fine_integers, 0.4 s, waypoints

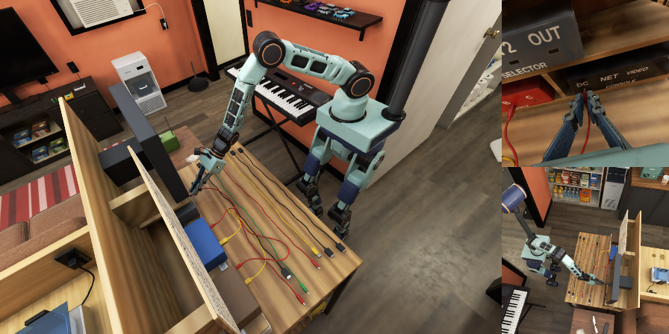R 705 -209 75, 76 0 -65, 0 -100 0, 10. Base. Camera 800 487 889, -32 -58 -74, -80 59 -11
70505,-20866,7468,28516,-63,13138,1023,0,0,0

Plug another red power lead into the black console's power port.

71089,-20842,7474,28531,-71,13084,0,-1,0,0
